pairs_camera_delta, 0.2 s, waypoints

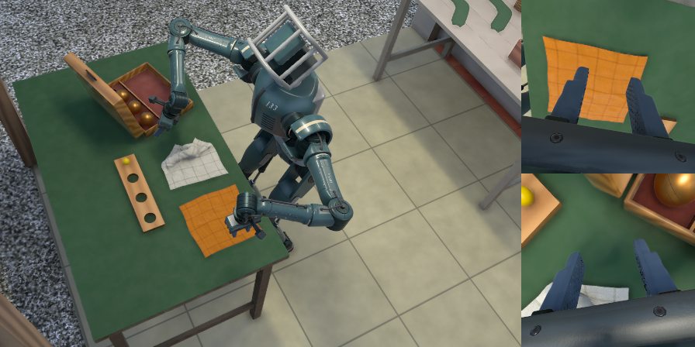R -423 -188 2057, -52 44 73, 9 -82 56, 51. L -68 195 1688, -12 49 86, -89 32 -31, 40. Base. Camera 1748, 8 -56 -83

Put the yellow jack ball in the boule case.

R: position x=-29 y=+36 z=-18 rotation rx=-0.2 ry=+1.7 rz=+2.5 grip=-1 | L: position x=+0 y=-1 z=+0 | base forward=+0 left=+0 turn_left=+0.0
